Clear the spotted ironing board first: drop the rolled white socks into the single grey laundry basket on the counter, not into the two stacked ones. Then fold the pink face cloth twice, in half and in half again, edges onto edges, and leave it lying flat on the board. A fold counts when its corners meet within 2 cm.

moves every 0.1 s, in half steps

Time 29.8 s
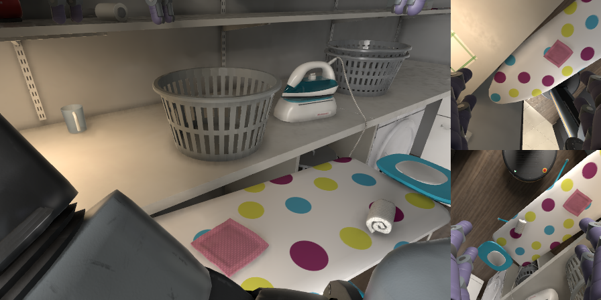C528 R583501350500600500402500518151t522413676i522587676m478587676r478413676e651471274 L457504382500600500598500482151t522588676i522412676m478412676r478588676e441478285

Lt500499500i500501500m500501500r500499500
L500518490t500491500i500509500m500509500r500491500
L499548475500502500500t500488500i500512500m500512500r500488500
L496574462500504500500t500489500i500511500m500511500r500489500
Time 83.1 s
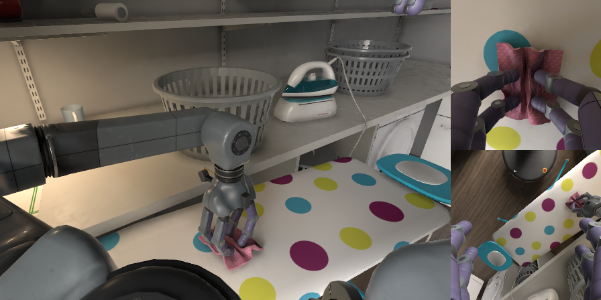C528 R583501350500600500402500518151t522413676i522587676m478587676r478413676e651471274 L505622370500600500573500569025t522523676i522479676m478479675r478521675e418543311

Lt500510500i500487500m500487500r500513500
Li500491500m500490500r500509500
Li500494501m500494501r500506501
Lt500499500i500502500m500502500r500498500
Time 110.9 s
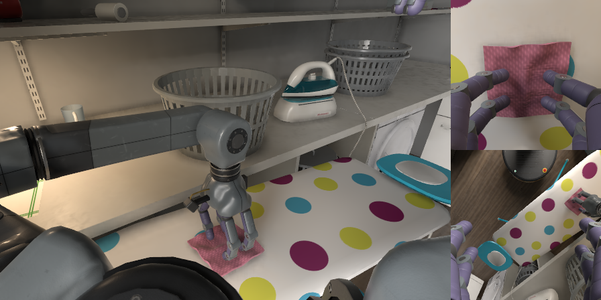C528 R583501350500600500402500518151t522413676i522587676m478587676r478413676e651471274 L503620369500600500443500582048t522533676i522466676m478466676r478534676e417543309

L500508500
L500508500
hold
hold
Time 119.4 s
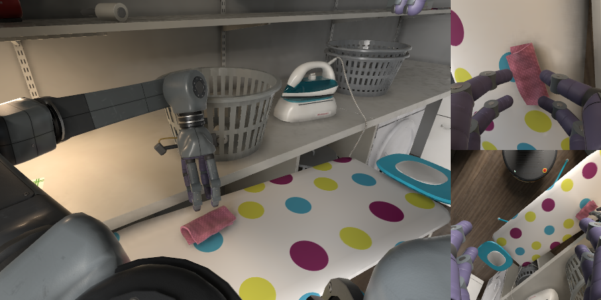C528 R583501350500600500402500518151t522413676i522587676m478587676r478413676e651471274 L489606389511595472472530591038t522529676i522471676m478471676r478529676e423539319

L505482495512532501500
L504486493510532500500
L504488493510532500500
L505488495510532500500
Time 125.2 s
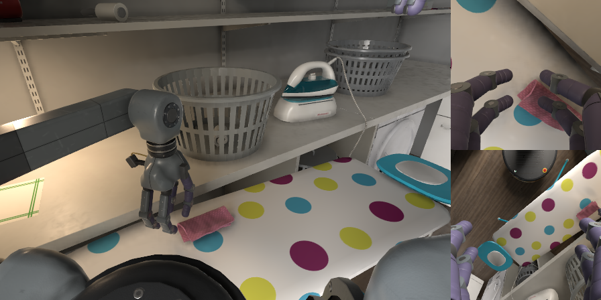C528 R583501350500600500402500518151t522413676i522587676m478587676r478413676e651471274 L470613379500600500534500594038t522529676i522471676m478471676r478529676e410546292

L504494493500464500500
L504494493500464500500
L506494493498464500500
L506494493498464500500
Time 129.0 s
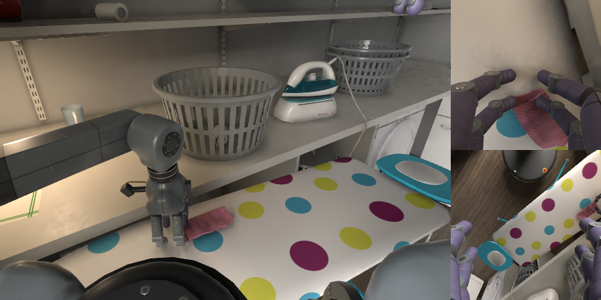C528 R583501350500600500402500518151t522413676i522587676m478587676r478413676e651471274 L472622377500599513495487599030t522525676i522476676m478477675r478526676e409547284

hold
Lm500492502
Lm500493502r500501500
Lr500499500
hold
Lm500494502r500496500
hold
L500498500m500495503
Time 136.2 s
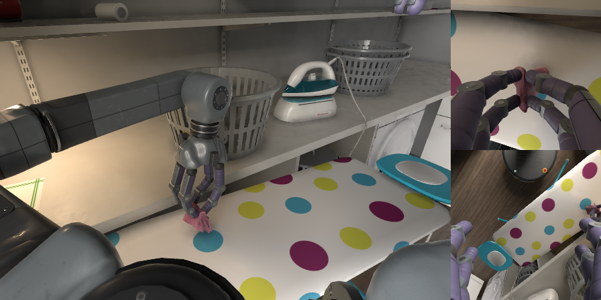C528 R584501350500600500402500518151t522413676i522587676m478587676r478413676e651471274 L485606383484598487578520560003t522507676i522485678m478485678r478510676e420542315

L479488483477500530500m500515494
L479496483477500530500
L492506492479500528500r500489496
L505516503482500525500
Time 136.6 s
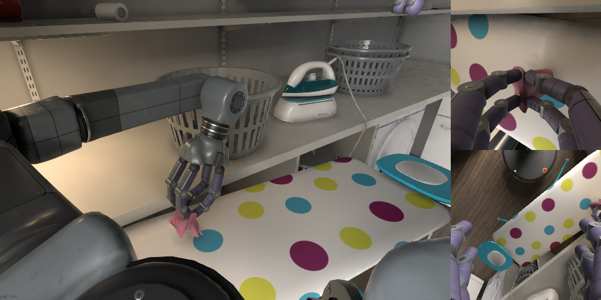C528 R583501350500600500402500518151t522413676i522587676m478587676r478413676e651471274 L481606380464589472571545555003t522507676i522485678m478484678r478510676e426541324

L527526518486500517500e552488559
L542532532492500510500e559474558
L551526540e564466555
L552520540e559470546
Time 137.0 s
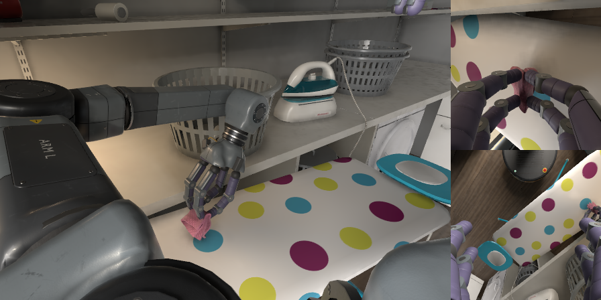C528 R583501350500600500402500518151t522413676i522587676m478587676r478413676e651471274 L488611386458585467567553552003t522507676i522485678m478484678r478510676e439536337

L549518538e556484541
L546520535
L542522532
L539522527
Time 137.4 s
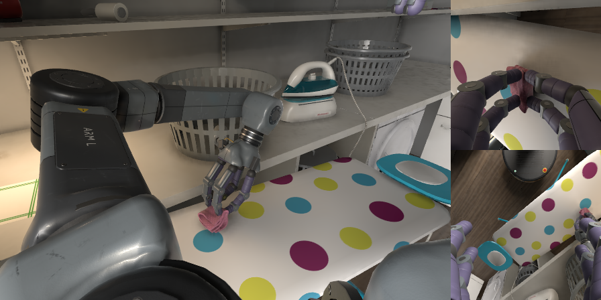C528 R583501350500600500402500518151t522413676i522587676m478587676r478413676e651471274 L500616394458585467567553552003t522507676i522485678m478484678r478510676e451535345

L530520521
L523516517
L512510509
hold
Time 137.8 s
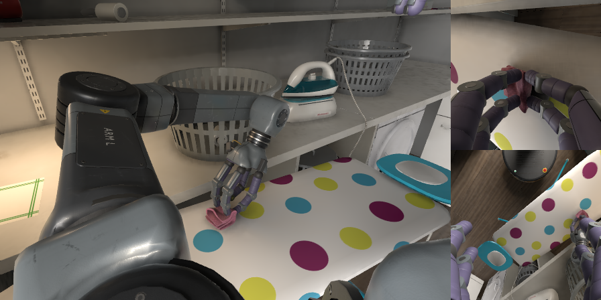C528 R584501350500600500402500518151t522413676i522587676m478587676r478413676e651471274 L504619398458585467567553552003t522507676i522485678m478484678r478510676e457537349

hold
hold
Lt501494497m500514494r500490496
Lt501505500i500503497m500503497r500502499
L500498500t500527501i500482499m500482499r500523501
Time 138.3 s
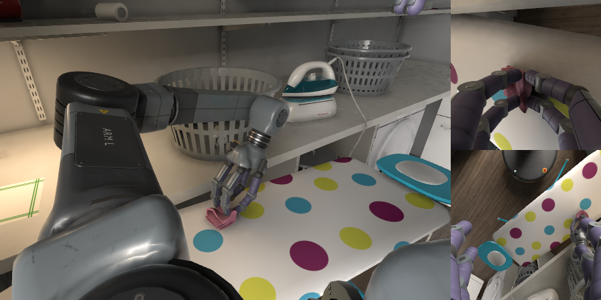C528 R584501350500600500402500518151t522413676i522587676m478587676r478413676e651471274 L504619398459585468567553552004t522508676i522485677m478484678r478510676e457537348

Lt500538501i500467499m500468499r500537501
Lt500533500i500466500m500466499r500537500
Lt500523499m500478499r500523499
Lt500520500m500491499r500516499
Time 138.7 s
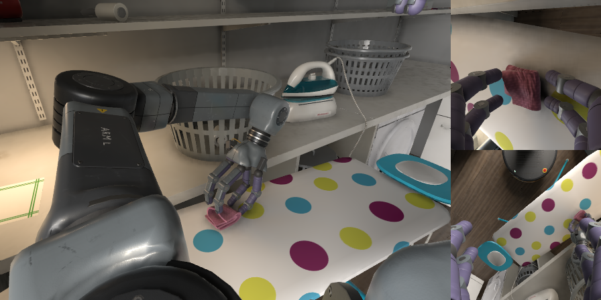C528 R583501350500600500402500518151t522413676i522587676m478587676r478413676e651471274 L504618397459585468567552552066t522539675i522453677m478452676r478541676e456536348

Lt500518500r500514500
Lt500518500r500514500
Lt500519500r500514500
Lt500519501r500514500
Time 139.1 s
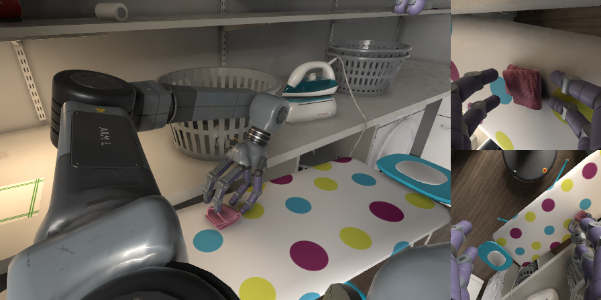C528 R583501350500600500402500518151t522413676i522587676m478587676r478413676e651471274 L504617397459585468567552553075t522545674i522450676m478450676r478545675e456536348

Lt500519501r500514501
Lr500514501
L502514502498502502500t500519501r500514501
Lt500519501
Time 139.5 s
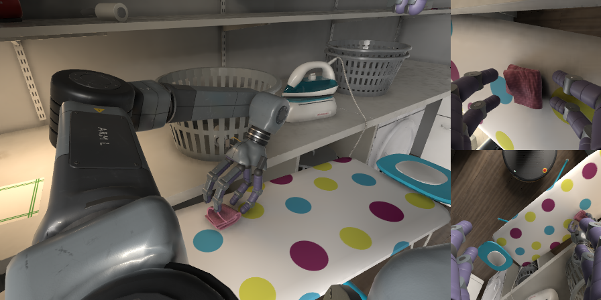C528 R583501350500600500402500518151t522413676i522587676m478587676r478413676e651471274 L504617397459586469567552553078t522547675i522450676m478450676r478548675e456536348

L502514502t500519501r500514501
Lt500519501
hold
L500514502t500518500r500513500
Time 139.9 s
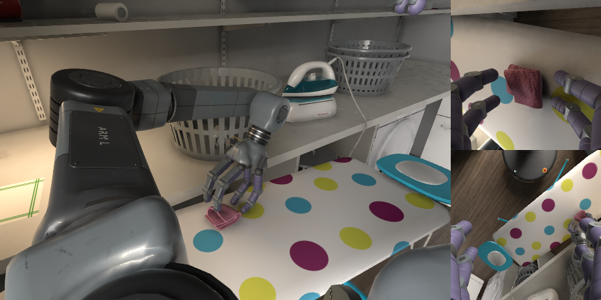C528 R583501350500600500402500518151t522413676i522587676m478587676r478413676e651471274 L504616397459586469568552553079t522549676i522450676m478450676r478550676e456536348

Lt500518500
L503512505
L510502510t500505500i500504499m500504499r500499500
L515490514500500498500t500496500i500509499m500509499r500490500
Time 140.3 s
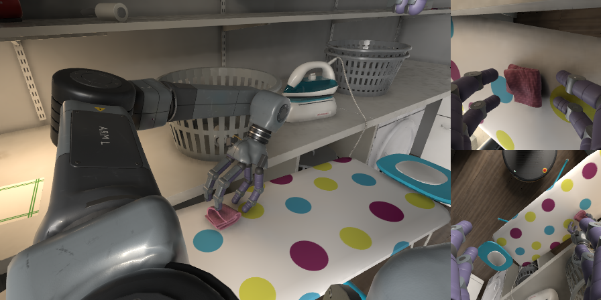C528 R583501350500600500402500518151t522413676i522587676m478587676r478413676e651471274 L505616398459586469568552552084t522554676i522451676m478451676r478555676e457535348

L510478508506500491500t500491500i500510499m500510499r500485499
L500462498512500484500t500490500
L490454490517500477500t500501500i500493501m500493501r500504500
L483450486520500474500t500503500
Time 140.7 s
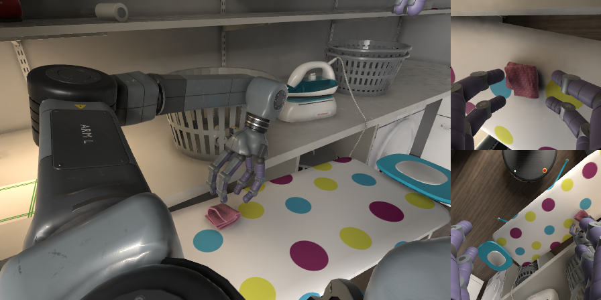C528 R584501350500600500402500518151t522413676i522587676m478587676r478413676e651471274 L506609399469592477573539556068t522546676i522459675m478459675r478542675e449533343

L481444485520500474500
L481440485518500473500
L477434483518500473500
L474430480518500475500
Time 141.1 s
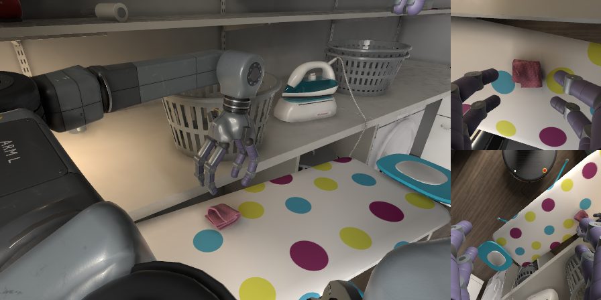C528 R584501351500600500402500518151t522413676i522587676m478587676r478413676e651471274 L502596396488599492579514560079t522549676i522451676m478451676r478549676e432533329

L475436482515500481500
L483452486509500486500
L493476494504500493500
L498494500
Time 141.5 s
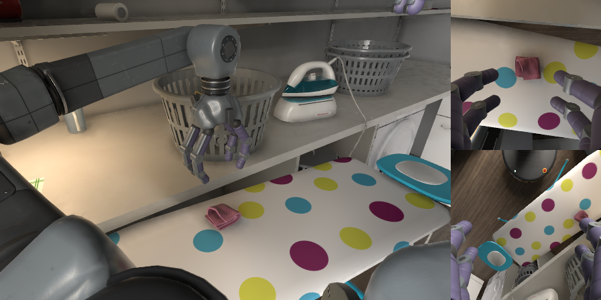C528 R583501350500600500402500518151t522413676i522587676m478587676r478413676e651471274 L498585393500600501579500561079t522549676i522451676m478451676r478549676e424534319

hold
hold
L503522495503500497500t500496500i500504500m500504500r500496500
L507542489506500491500t500488500i500512500m500512500r500488500e484512478
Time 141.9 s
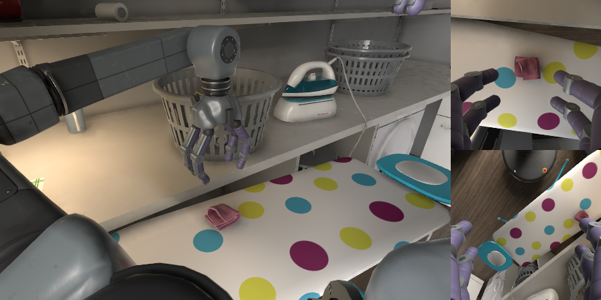C528 R584501350500600500402500518151t522413676i522587676m478587676r478413676e651471274 L498586393500600501579500561079t522549676i522451676m478451676r478549676e423535318

L507552487507500489500t500488500r500488500e480514471
L507550487507500489500t500488500i500512500m500512500r500488500
L507552487508498490500t500488500i500513500m500512500r500488500
L507552485508498490500t500497499i500505499m500504499r500496499
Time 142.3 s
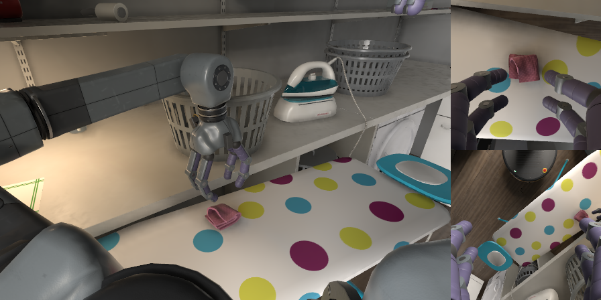C528 R583501350500600500402500518151t522413676i522587676m478587676r478413676e651471274 L500597391508600506579491561053t522535676i522463676m478463676r478536676e419539312

L507552485508500490500t500491498i500515497m500514497r500486497
L507552487507500489500t500497500i500504500m500505500r500496500
L507548487506500491500t500492499i500511498m500511498r500490498
L505542489506500491500t500500501i500498501m500499501r500502501
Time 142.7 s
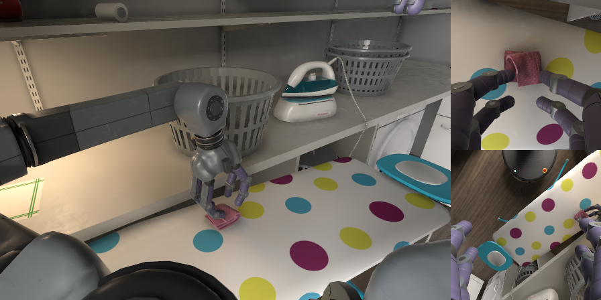C528 R583501350500600500402500518151t522413676i522587676m478587676r478413676e651471274 L502610388516598512577480560033t522526675i522475675m478474675r478526675e416543306

L504524493m500498501r500502501
L500508498502500498500
hold
hold
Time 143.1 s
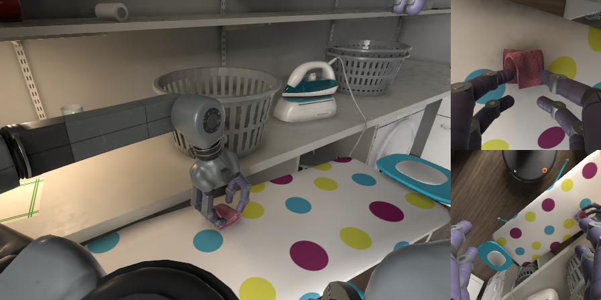C528 R583501350500600500402500518151t522413676i522587676m478587676r478413676e651471274 L503613387518597514577477560035t522527676i522473676m478473676r478527676e415544304

Lt500494500
hold
hold
hold
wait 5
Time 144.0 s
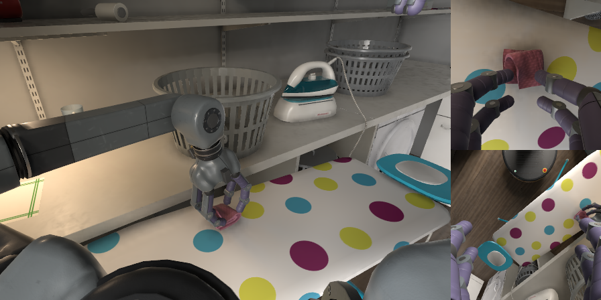C528 R583501350500600500402500518151t522413676i522587676m478587676r478413676e651471274 L503613387518597514577477560029t522521676i522473676m478473676r478527676e415544304

L500508498
L500514498
L500518498
L500518500
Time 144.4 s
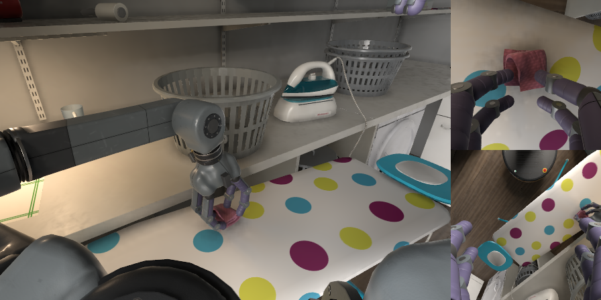C528 R583501350500600500402500518151t522413676i522587676m478587676r478413676e651471274 L503616387518597514577477560029t522521676i522473676m478473676r478527676e415544304

L500516500
L500514498
L500508498
hold
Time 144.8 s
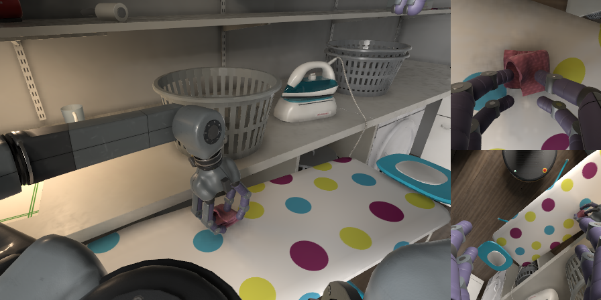C528 R583501350500600500402500518151t522413676i522587676m478587676r478413676e651471274 L503619386518597514577477560029t522521676i522473676m478473676r478527676e415544304

hold
Lt500491500
hold
hold
Lt500497500
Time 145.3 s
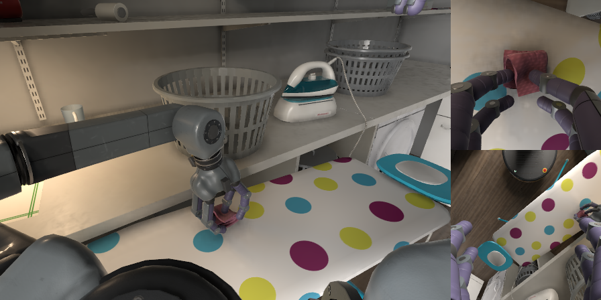C528 R583501350500600500402500518151t522413676i522587676m478587676r478413676e651471274 L503619386518597514577477560020t522512676i522473676m478473676r478527676e415544304

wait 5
Lt500491497
hold
hold
hold
